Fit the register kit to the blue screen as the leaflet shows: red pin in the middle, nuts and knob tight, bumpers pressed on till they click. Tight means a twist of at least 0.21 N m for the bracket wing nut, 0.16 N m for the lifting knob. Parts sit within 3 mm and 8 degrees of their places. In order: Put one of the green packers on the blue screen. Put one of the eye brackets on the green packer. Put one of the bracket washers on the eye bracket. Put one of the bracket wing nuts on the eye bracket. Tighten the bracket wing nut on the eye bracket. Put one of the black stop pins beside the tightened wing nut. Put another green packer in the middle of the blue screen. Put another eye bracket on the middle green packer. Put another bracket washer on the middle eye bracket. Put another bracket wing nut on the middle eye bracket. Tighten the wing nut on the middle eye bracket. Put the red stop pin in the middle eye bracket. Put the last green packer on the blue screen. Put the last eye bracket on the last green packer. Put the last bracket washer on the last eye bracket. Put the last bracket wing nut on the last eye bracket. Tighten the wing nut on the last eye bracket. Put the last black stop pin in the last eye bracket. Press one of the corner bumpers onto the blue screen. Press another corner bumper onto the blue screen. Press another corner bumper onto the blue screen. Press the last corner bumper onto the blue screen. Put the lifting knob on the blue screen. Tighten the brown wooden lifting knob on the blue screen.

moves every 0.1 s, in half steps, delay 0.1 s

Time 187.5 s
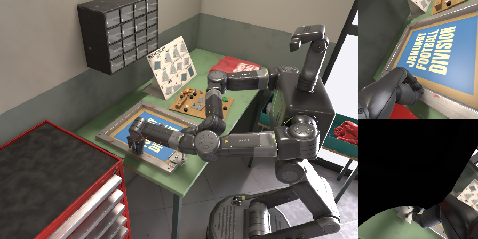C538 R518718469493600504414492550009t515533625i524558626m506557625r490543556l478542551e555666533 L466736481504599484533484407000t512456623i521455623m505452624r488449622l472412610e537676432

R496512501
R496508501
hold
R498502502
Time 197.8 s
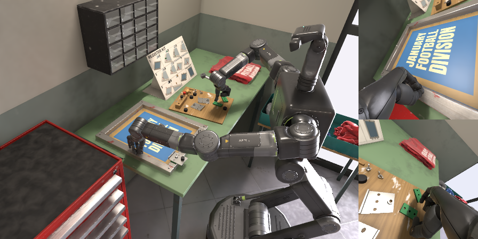C538 R574732599500600500557500582023t516520606i516574607m506544575r490540566l479539560e621654612 L466736481504599484533484407000t512456623i521455623m505451624r488449622l472412610e537676431

R495534505500496498500
R495534505500496498500
R496536501500496500500
R496536499
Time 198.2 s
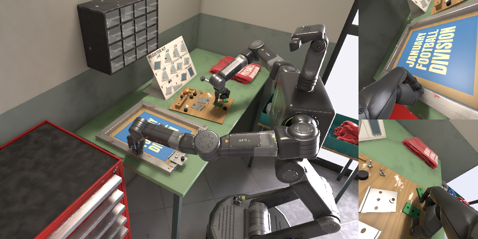C538 R574738600500600500555500584023t516520606i516574607m506544575r490540566l479539560e619655611 L466736481504599484533484407000t512456623i521455623m505451624r488449622l472412610e537676431

R496532499
R496524499
R496518499
R496512497
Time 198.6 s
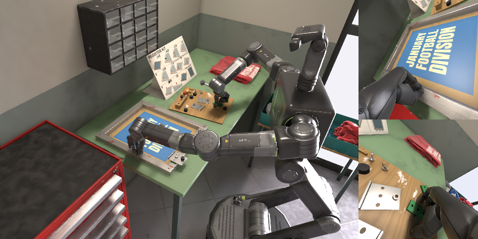C538 R574744600500600500554500584023t516520606i516574607m506544575r490540566l479539560e617657611 L466736481504599484533484407000t512456623i521455623m505451624r488449622l472412610e537676431

hold
R496506497
Rt500499500
Rt500499501i500500502
hold
R496504499t500503501i500496502
R496502499i500496501
